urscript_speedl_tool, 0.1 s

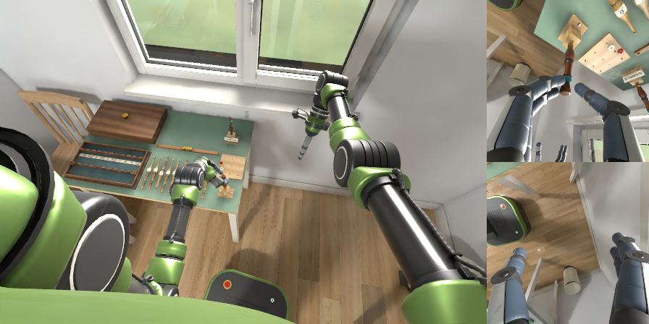R 245 747 532, 2 100 9, 43 -9 90, 126, tips 0 -75 146, 12 74 147, -12 74 147. L -87 852 431, 47 86 18, -38 1 93, 18, tips 0 19 145, 12 -13 144, -12 -21 147. Camera 1034, 0 86 50, 100 0 0

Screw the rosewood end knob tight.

speedl(in_tool([0.000, 0.000, 0.000, 0.00, 0.00, 0.00]), a=5) # right
rq_move(0) # right
set_thumb([0.000, 0.000, 0.000]) # right
set_index([0.000, 0.000, 0.000]) # right
set_middle([0.000, 0.000, 0.000]) # right
speedl(in_tool([0.000, -0.008, 0.000, -0.64, 0.01, -1.16]), a=5) # left
rq_move(207) # left
set_thumb([0.000, 0.000, 0.000]) # left
set_index([0.000, 0.000, 0.000]) # left
set_middle([0.000, 0.000, 0.000]) # left
